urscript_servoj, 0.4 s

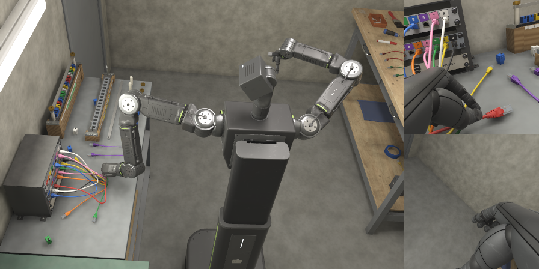R joints 127 44 -112 108 82 -69 65, 545 -159 354, 0 0 -100, 100 0 0, 81, tips 13 -10 103, 18 89 104, 3 90 105, -11 90 102, -24 88 86. L joints 113 70 131 114 -22 -80 -118, 112 627 41, 52 23 -82, 11 -97 -21, 0, tips 13 -34 104, 14 -43 105, 5 -37 59, -8 -34 52, -18 -33 48. Torso joints 811. Base. Camera -1159 343 1588, 70 -7 -71, -2 -100 8
servoj([2.2108, 0.7727, -1.9632, 1.8821, 1.4389, -1.1967, 1.1363]) # right
rq_move(0) # right
set_thumb([0.013, -0.010, 0.103]) # right
set_index([0.018, 0.089, 0.104]) # right
set_middle([0.003, 0.090, 0.105]) # right
set_ring([-0.011, 0.090, 0.102]) # right
set_little([-0.024, 0.088, 0.086]) # right
servoj([1.9778, 1.2172, 2.2876, 1.9946, -0.3791, -1.3969, -2.0649]) # left
rq_move(255) # left
set_thumb([0.013, -0.034, 0.104]) # left
set_index([0.014, -0.043, 0.105]) # left
set_middle([0.005, -0.037, 0.059]) # left
set_ring([-0.008, -0.034, 0.052]) # left
set_little([-0.018, -0.033, 0.048]) # left
set_torso([0.811])
set_base([0.000, 0.000, 0.0000])

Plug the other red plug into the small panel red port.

servoj([2.2042, 0.7743, -1.9683, 1.8880, 1.4287, -1.1899, 1.1440]) # right
servoj([2.0597, 1.2578, 2.3155, 1.9445, -0.3805, -1.3315, -2.1468]) # left
set_thumb([0.014, -0.038, 0.103]) # left
set_index([0.015, -0.038, 0.104]) # left
set_ring([-0.008, -0.035, 0.051]) # left
set_little([-0.017, -0.033, 0.047]) # left
set_torso([0.816])
set_base([0.000, 0.000, -0.0003])
